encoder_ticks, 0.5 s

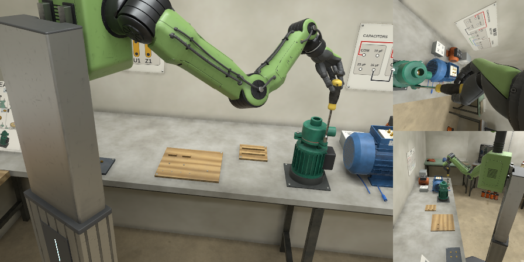R joints 39 31 82 -85 -17, 608 -491 383, -13 -55 -83, 99 -13 -7, 26, tips 15 27 124, 24 66 126, 6 68 125, -10 41 59. Torso joints 923. Base. Camera -530 -760 767, 72 52 -46, 60 -80 2
2494,2404,2978,1077,1850,26,15,27,124,24,66,126,6,68,125,-10,41,59,923,0,0,2048

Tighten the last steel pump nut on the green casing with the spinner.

2582,2405,2858,1002,2120,10,17,45,119,23,56,123,6,59,122,-10,42,56,923,0,0,2048
